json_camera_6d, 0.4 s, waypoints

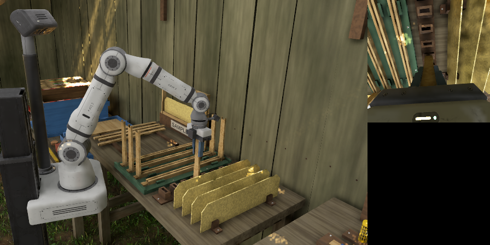R 61 128 1337, -3 94 35, 59 30 -75, 26. Base. Camera 748, 3 -94 -34
{"arm": {"position": [0.061, 0.128, 1.337], "rotation": [0.807, -0.184, 0.561, 0.589, 0.297, -0.751], "gripper": 0.026}, "base": [0.000, 0.000, 0.000]}

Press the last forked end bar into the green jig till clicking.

{"arm": {"position": [0.059, 0.093, 1.323], "rotation": [0.807, -0.183, 0.561, 0.589, 0.296, -0.752], "gripper": 0.000}, "base": [0.000, 0.000, 0.000]}
